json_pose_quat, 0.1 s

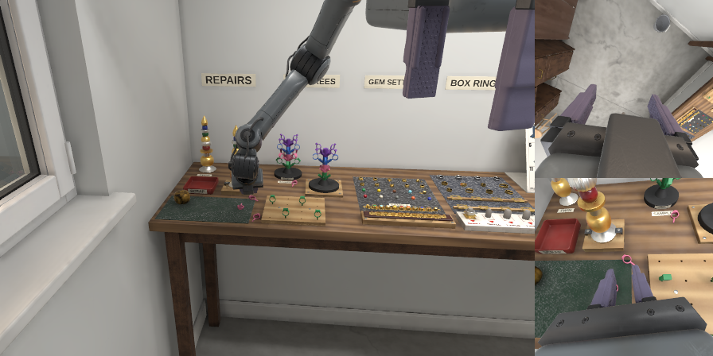R 265 -498 58, -19 -71 -68, -98 21 6, 30. L 292 448 562, 0 0 -100, 0 -100 0, 94. Base. Camera 514 715 628, -23 -89 -39, -97 25 -1
{"right": {"position": [0.265, -0.498, 0.058], "rotation": [0.325, 0.586, -0.705, 0.230], "gripper": 0.030}, "left": {"position": [0.292, 0.448, 0.562], "rotation": [0.001, -1.000, 0.000, 0.000], "gripper": 0.094}, "base": [0.000, 0.000, 0.000]}

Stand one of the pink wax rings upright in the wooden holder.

{"right": {"position": [0.291, -0.499, 0.038], "rotation": [0.335, 0.549, -0.725, 0.247]}, "left": {"rotation": [0.000, -1.000, 0.001, 0.000]}}
